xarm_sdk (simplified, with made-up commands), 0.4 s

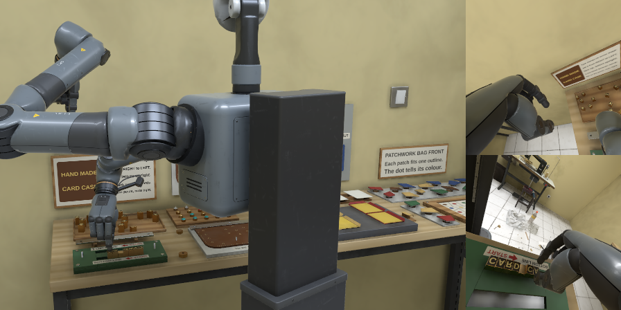R 424 176 60, -5 2 -100, -76 65 5, 8, tips 16 30 123, 25 63 125, 6 45 63, -14 43 57. L 570 208 414, 0 0 -100, -100 0 0, 13, tips 17 -26 123, 25 -67 125, 6 -44 75, -13 -40 67. Base. Camera -787 705 578, 77 -61 -21, -62 -78 0
right.set_servo_cartesian([423.9, 175.9, 59.8, 177.0, -0.7, -130.3])
right.set_gripper_position(72)
right.move_thumb(16.4, 29.7, 123.5)
right.move_index(25.0, 63.4, 124.9)
right.move_middle(5.6, 45.3, 63.3)
right.move_ring(-13.6, 43.2, 56.7)
left.set_servo_cartesian([569.9, 207.6, 414.0, 179.9, 0.0, -90.0])
left.set_gripper_position(116)
left.move_thumb(16.9, -25.7, 123.4)
left.move_index(25.3, -66.7, 125.2)
left.move_middle(5.6, -43.8, 75.3)
left.move_ring(-13.1, -40.4, 67.1)
base.move(0.0, 0.0, 0.0)

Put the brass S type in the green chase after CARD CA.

right.set_servo_cartesian([428.1, 150.6, 135.1, 177.1, -0.6, -146.5])
right.set_gripper_position(115)
right.move_thumb(16.5, 26.2, 123.5)
right.move_index(24.9, 66.9, 124.9)
right.move_middle(5.6, 44.8, 71.1)
right.move_ring(-13.5, 41.5, 62.6)
left.set_servo_cartesian([579.4, 204.0, 399.0, 180.0, 0.0, -90.0])
left.set_gripper_position(112)
left.move_thumb(17.2, -26.2, 123.4)
left.move_index(25.9, -66.8, 125.2)
left.move_middle(5.6, -43.8, 75.4)
left.move_ring(-12.9, -40.4, 66.8)
